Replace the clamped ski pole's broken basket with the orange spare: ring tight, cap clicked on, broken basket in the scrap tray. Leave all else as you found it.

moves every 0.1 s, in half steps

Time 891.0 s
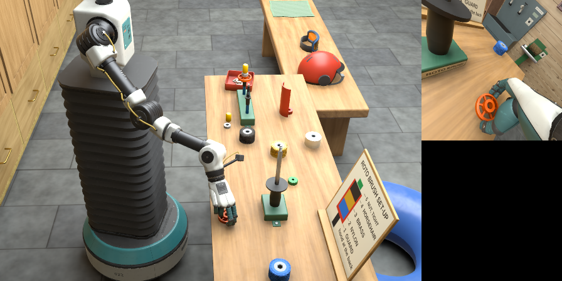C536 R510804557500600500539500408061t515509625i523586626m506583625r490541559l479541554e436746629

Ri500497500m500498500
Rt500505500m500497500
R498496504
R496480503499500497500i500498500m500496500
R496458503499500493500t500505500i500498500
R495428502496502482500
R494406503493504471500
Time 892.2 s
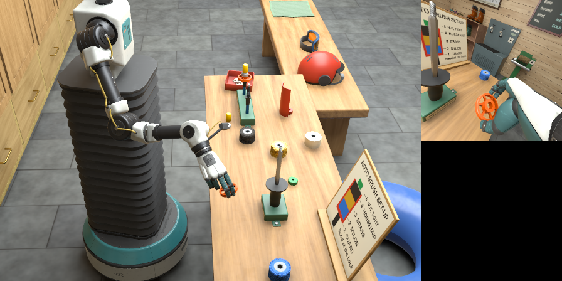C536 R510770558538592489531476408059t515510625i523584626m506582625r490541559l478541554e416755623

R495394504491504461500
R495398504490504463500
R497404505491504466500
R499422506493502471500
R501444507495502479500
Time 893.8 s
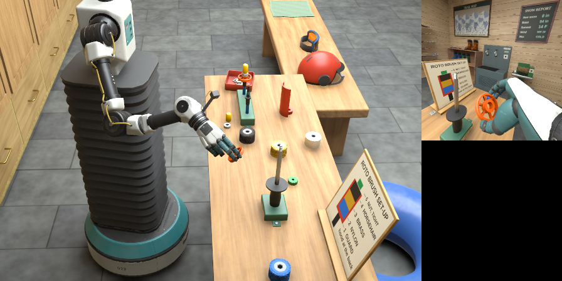C536 R516745573564575483521462410059t515510625i523584626m506582625r490541559l478541554e410754627

B493546515
R496496503 B493550517
B492556519
B491560521
B491563521
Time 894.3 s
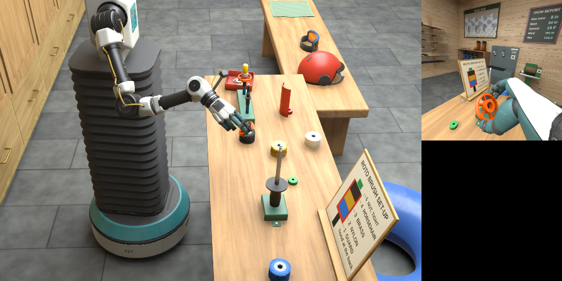C536 R526745612565575488527462412059t515510625i523584626m506582625r490541559l478541554e417754657

B491564521
B491565522
B491565523
B491562521
B491561520
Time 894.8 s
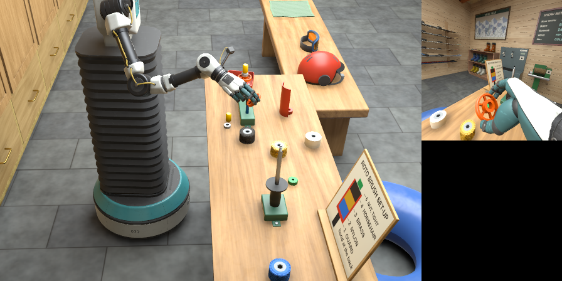C536 R536745658566575493534462414059t515510625i523584626m506582625r490541559l478541554e423753694

B491557519
B492552518
B493547516
B495541514
B496534512
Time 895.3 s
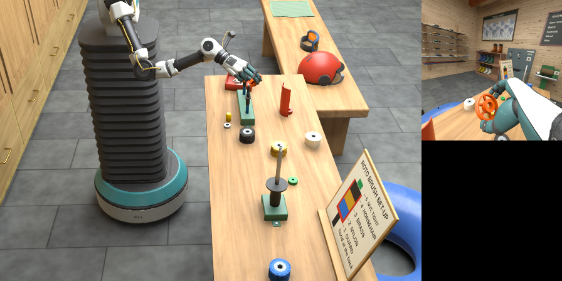C536 R539745694567575497539462416059t515510625i523584626m506582625r490541559l478541554e425753723

B496527509
B497520507
B499511504
hold
hold
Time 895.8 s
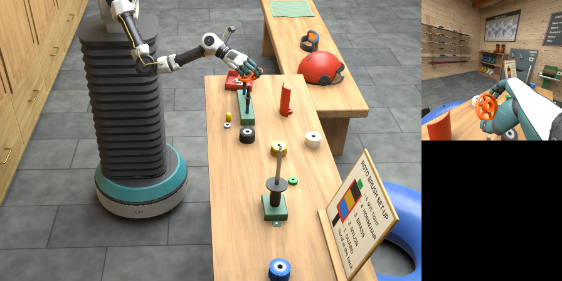C536 R540745703567575498541462417059t515510625i523584626m506582625r490541559l478541554e425753733

hold
hold
hold
R494492511499498506500
R493494510499498515500
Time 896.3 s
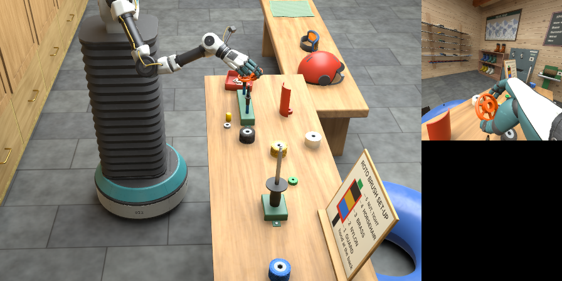C536 R540745704565576499542463417059t515510625i523584626m506582625r490541559l478541554e426753733

R493496510498496524500
R491498513499494531500
R489498517499492536500
R490498519498492538500
R490502519497492539500
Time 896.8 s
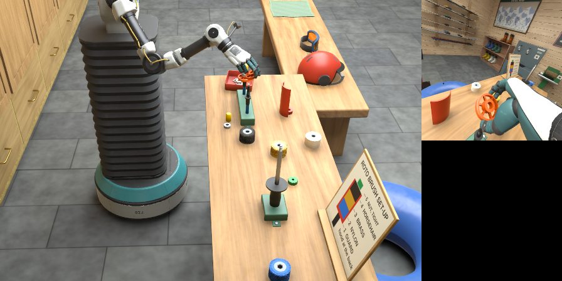C536 R537746707541591500555475420059t515510625i523584626m506582625r490541559l478541554e434750736

R492506516497492539500
R495512513497492539500
R498516508498492538500
R502518505498492538500
R501516503497492535500
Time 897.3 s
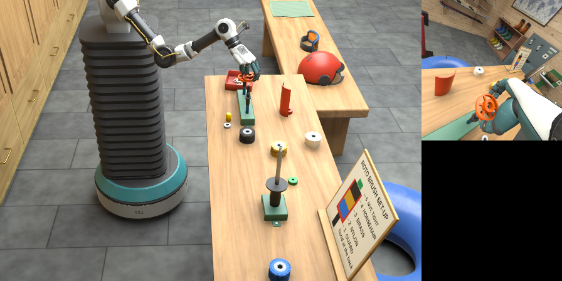C536 R536751709510600500566494425059t515510625i523584626m506582625r490541559l478541554e446745743

R500516504498494524500
R498516504500496513500
R496510503499500506500
R497502501
hold
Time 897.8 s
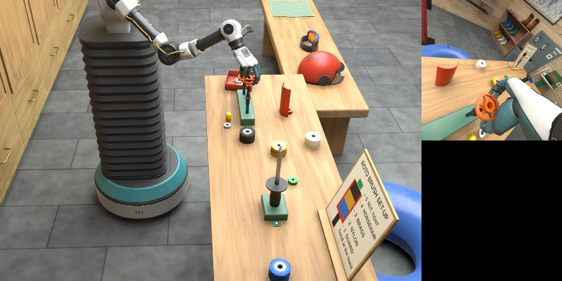C536 R536754709500600500568500426059t515510625i523584626m506582625r490541559l478541554e450743746

hold
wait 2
R496506498
R494516494
R494528494
R496534498
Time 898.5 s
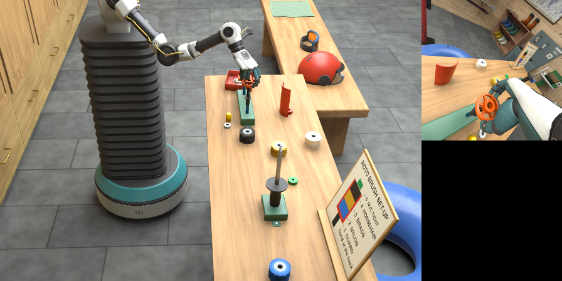C536 R535757708500600500568500426059t515510625i523584626m506582625r490541559l478541554e448744745

R497540501
R498540504
R498540504
R496540503
R496538503
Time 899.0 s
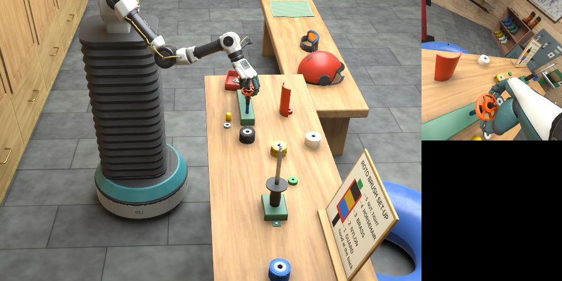C536 R535768708500600500568500426059t515510625i523584626m506582625r490541559l478541554e445748746

R496532503
R498518504
R499504502
hold
hold
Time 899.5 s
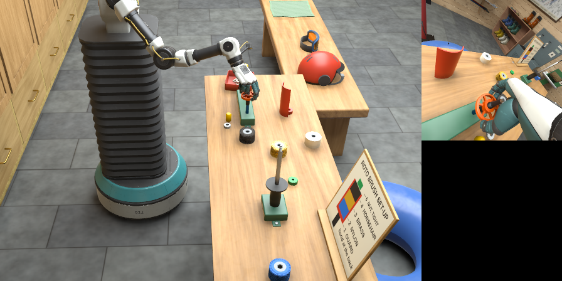C536 R535773708500600500568499426059t515510625i523584626m506582625r490541559l478541554e444749747

R498498504500496500500t501503500i500499500m500498500
Rt501500500i500500501m500499500
Rt500498500i500502500m500502500
R497496501500502500500t500496500i500504500m500504500
R497484501t500494500i500506499m500509500r500500502l500500501
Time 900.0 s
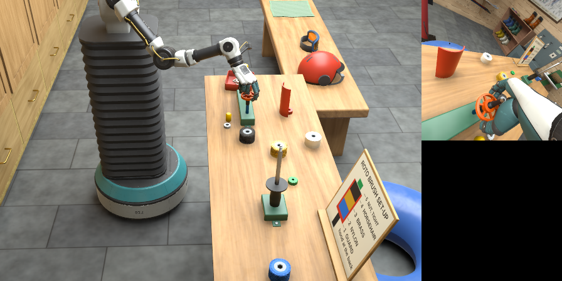C536 R535773708500600500568500427064t515507625i523587626m506585625r490541559l478541554e444749746

R492472498l500500502
R479478489m500504500
R461498475500498500500r500500502
R446526465500494500500l500500502
R437548462500494500500r500500502
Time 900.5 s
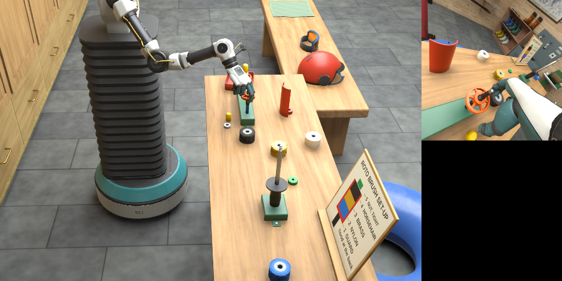C536 R528774702500600500570500428073t515503625i523591625m506591626r490541562l478541556e438750740

R433566464500494500500r500500502
R436574471500492500500l500500501
R447578476500492500500r499500502
R458578482500494500500
R472562489500496500500l500499501
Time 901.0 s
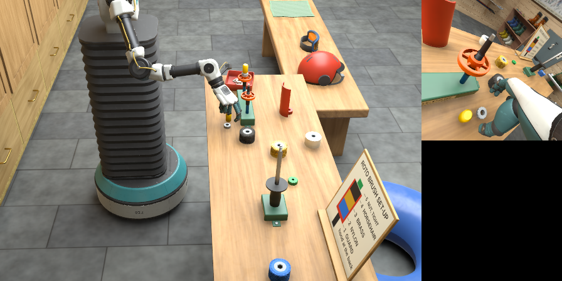C536 R515793695500600500574500432073t515503625i523591625m506591626r490541565l478541558e419754730

R487542495r500499501
R496522500500498500500
R499510502l501499501
hold
hold
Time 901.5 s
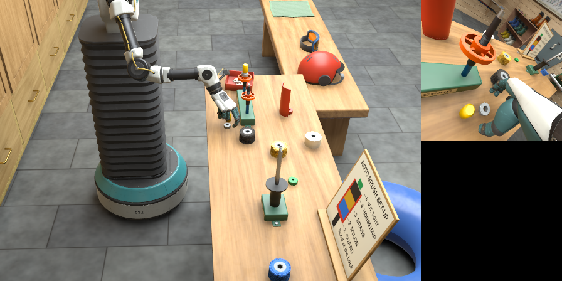C536 R514798694500600500574500433073t515503625i523591625m506591626r490540566l479539559e417756731

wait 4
R501498503
hold
hold
hold
R499506502t500504500i500493500m500494500
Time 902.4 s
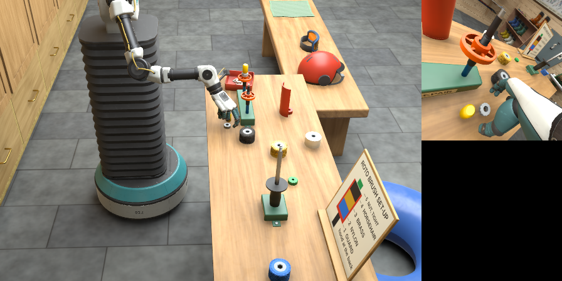C536 R514798695500600500574500433073t515503625i523591625m506591626r490540566l479539559e417756731

R499518502t500511500i500487500m500488500
R497526501i500487500m500488500
R497524501t500510500i500494500m500489500
R499514502t500508500i500495500m500495500
R498504504t500501499i500498500m500498499
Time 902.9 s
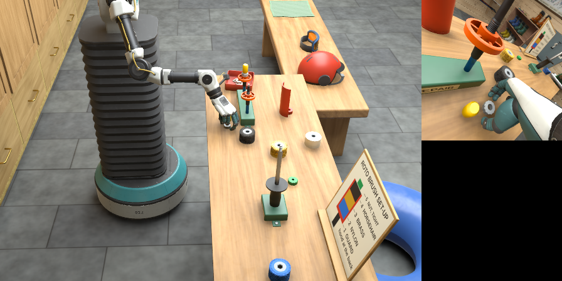C536 R514804694500600500574500433044t515517625i523577625m506576626r490540566l479539559e417757733

Rt500503499i500495500m500497499r500500497l500500498
Rt500501500i500499500m500499500r501500500l501500500
Rt500506500i500498500m500497500r500500499l500500499
R499496502500498500500t500510500i500490500m500490500r500500502l500500501
R499496502500496500500t500501500i500499500m500499500l500500501
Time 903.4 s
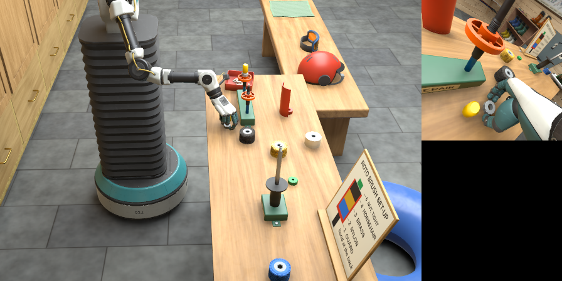C536 R514804695500600500575500434031t515524624i524569625m506569625r490540566l478539559e417757733

Rt500505499i500496499m500497499r500501499l501500500
R499496502500502500500t500503500i500496500m500496500r500501500l500500501
Rt500503500i500496500m500496500
Rt500503501i500497501m500496501r500500501
R499498502t500502500i500501500m500501500
Rt501507498i500499499m500499499r500500498l501500498
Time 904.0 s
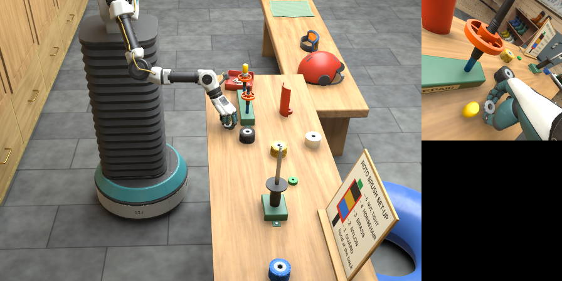C536 R514804694500600500575500433027t515525625i524567626m506567626r490541566l478539560e417757733

Rt501508498i500497499m500498499r500500497
Rt500509498i499495499m500495499l501501497
Rt500507499r500500497l501500497
R499494502r500500497
R499478502t500508498l500500498
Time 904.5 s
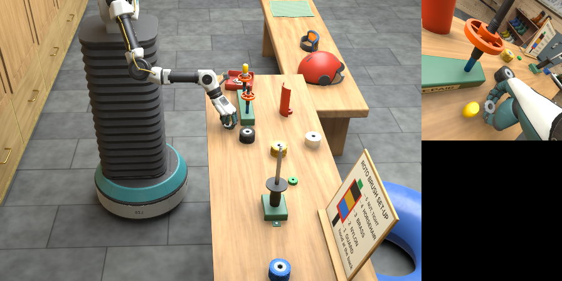C536 R514803694500600500575500433025t515526624i523566625m506566625r490540561l479539556e417757733

R499458502500498500500i500496499r500500497l500500498
R504428505500494500500
R511408508500490500500m500496498r500501497l500501498
R523394512500486500500
R531392514500486500500
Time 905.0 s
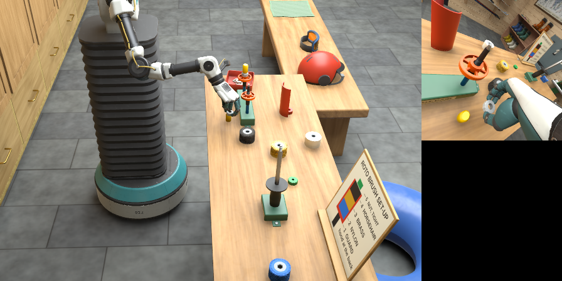C536 R517784696500600500579500439025t515526624i524566625m506567625r490541558l479540553e419752727

R539390516500486500500r499501498l500501498
R543394521500486500500
R549394524500486500500
R550400529500486500500
R551414536500486500500
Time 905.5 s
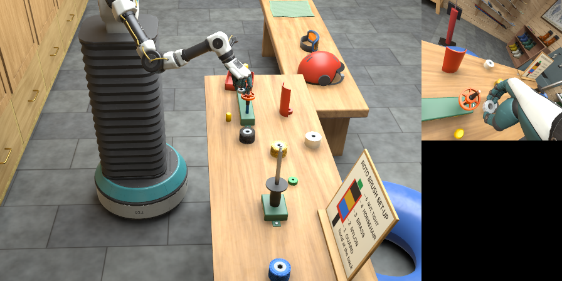C536 R529760701500600500586500449025t515526624i524566625m506567625r490542556l478541551e434745730

R546434541500488500500
R537464538500492500500
R523488528500494500500
R509502516
R502500508
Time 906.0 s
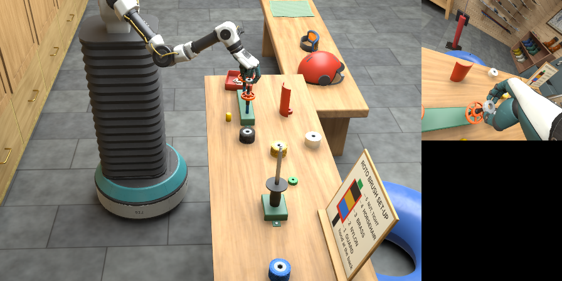C536 R536754708500600500589500454025t515526624i524566625m506567625r490542556l478541551e445742737

hold
R498496504
hold
hold
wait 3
R495496502
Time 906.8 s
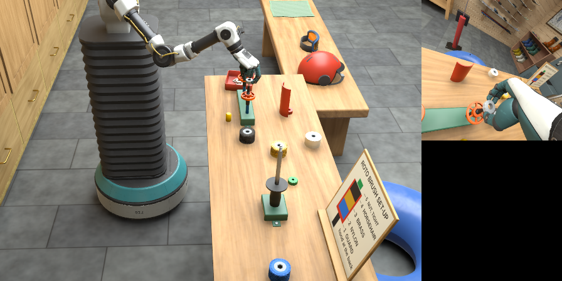C536 R536754708500600500589500454025t515526624i524566625m506567625r490542556l478541551e445742738

hold
hold
R497496501
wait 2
R498508504
R498520504
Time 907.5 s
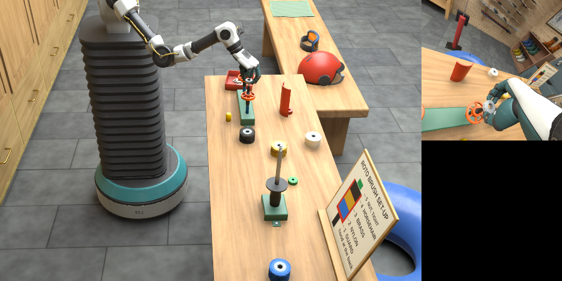C536 R536755708500600500589500454025t515526624i524566625m506567625r490542556l478541551e445743738

R498530504
R497530501
R497532501
R496534503
R498532504
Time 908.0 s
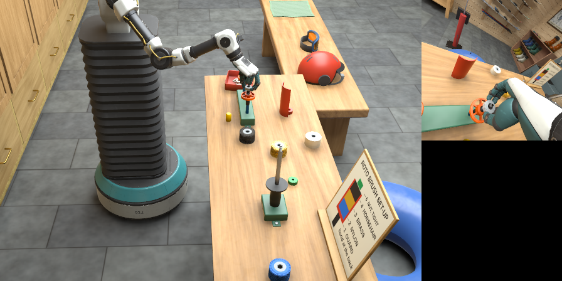C536 R536764708500600500589500454025t515526624i524566625m506567625r490542556l478541551e442746738

R498528504
R498518504498510499500
R497506501498524499500
R497502501500534500500
R497502501500538500500
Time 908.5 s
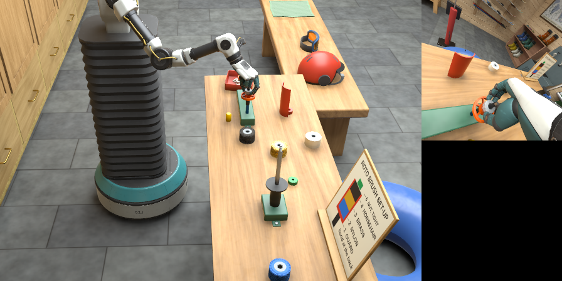C536 R536767708501600500584499446025t515526624i524566625m506566625r490542556l478541551e443748742

R497502501500540500500
R497502501500542500500
R497502501500542500500
R497502501499540502500
R497502501499528502500
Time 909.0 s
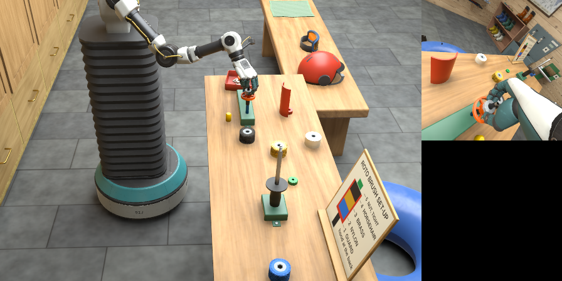C536 R536767708501600500559499419025t515526624i524566625m506566624r490542556l478541551e448747749

hold
hold
hold
R498502499t501504500i499498500m500498500
Rt499500500i500499500m500499500
R499502497t500498500i500502500m500502500
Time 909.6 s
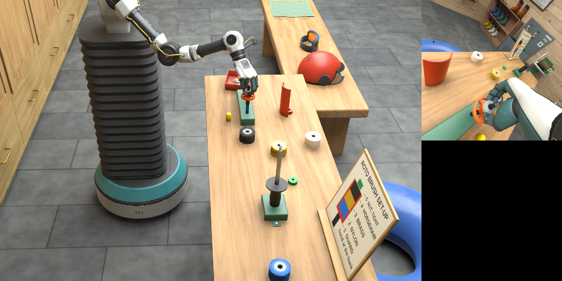C536 R536767708501600499554499416026t515524624i524566625m506566625r490542556l478541551e449746750

R499502493t500496500i500505500m500505500
R494502481t500490500i500513500m500512500r500499502l500499501
R492498468500498500500t500477499i500523500m500523500l501497503
R497498460t500474498i500521500m500521500r500499506l501498505
R507496465r500499504
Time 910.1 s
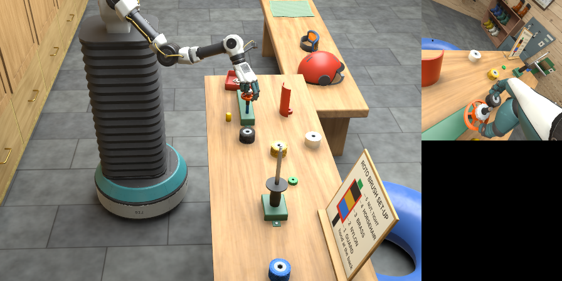C536 R536769701500600500555500416076t515499624i524589625m506589625r490540560l479539555e448745746

R522494489t500496500m500505500
R531496514500498500500t500505501r500500502l500500502
R542494520r500500502
R547494509t503507501l500500502
R544494485499500497500t503509501r500500502l501500502
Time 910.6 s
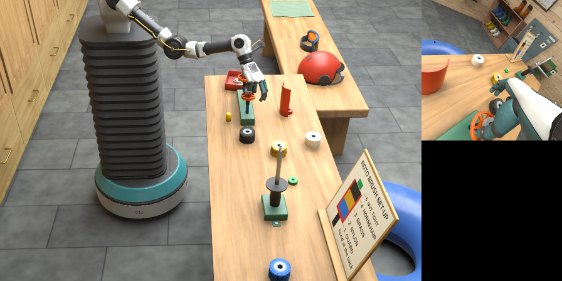C536 R545769702500600500556500417080t516497624i524592625m506592625r490540564l478539558e456738750

R531496467499498497500t500509501r500500502
R505496457t500508501r500500502
R480496462t499505501
R459494478t499499500
R453494500500498500500t499497499
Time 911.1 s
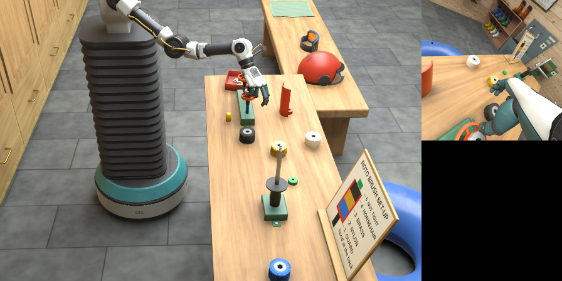C536 R543769693501600500556499417071t516506625i524592625m506592625r490540566l479539559e457734746

R458496523t499496499
R469498538t499493499
R492498548500498500500t501490499
R514498546t504490500
R537496533t507494500
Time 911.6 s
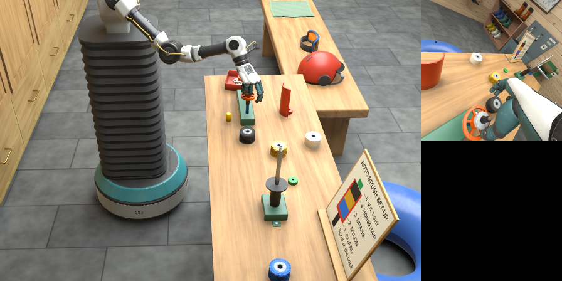C536 R540769701500600500558500419081t508496623i524592625m506592625r490540566l479539559e451742747

R549496515500500500500t510499501
R549496490t510504501
R534498470500498500500t505506501
R507496461t502506501
R480494462t498504500
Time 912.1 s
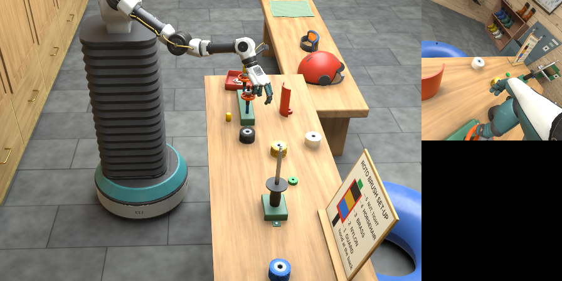C536 R548769696500600500559500419077t520500624i524592625m506592625r490540566l479539559e460732749

R460494477t496502500
R452496497t495501500
R456498522500498500500t494497500
R468498539t496493499
R490498549500498500500t499491499
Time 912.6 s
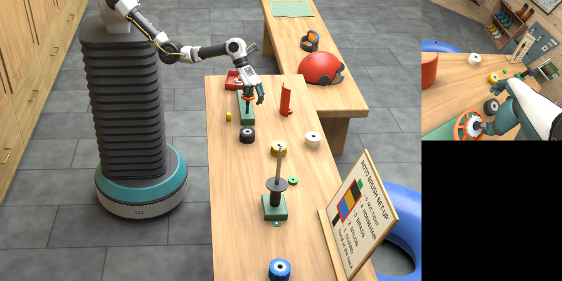C536 R539769697500600500560499420072t510505624i524592625m506592625r490540566l479539559e451741744

R513498548500498500500t503491499
R536498535t506494500
R548496516t509499501
R548496491501500498500t510504501
R536496471500498500500t506508501
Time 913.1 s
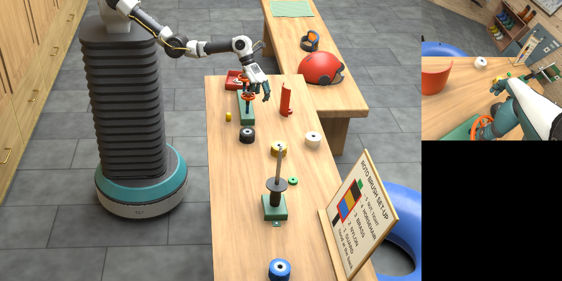C536 R547769701500600500561500421082t517495624i524592625m506592625r490540566l479539559e457737750

R510496460t503508501
R482494461t500506501
R462494478t498502500
R452496497t496500500
R457498520500498500500
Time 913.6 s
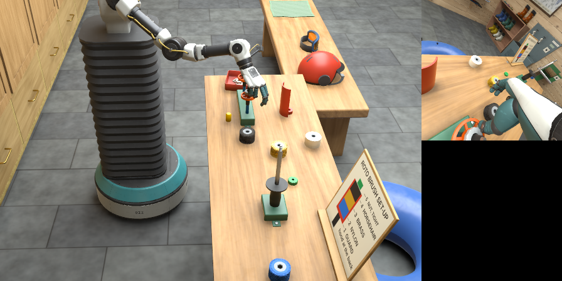C536 R542769694500600499561499421069t516508625i524592625m506592625r490540566l479539559e455737745

R467500537t496493499
R488498548t499491499
R508498549500498500500t502491499
R524496540t506493500
R531496530t508498501
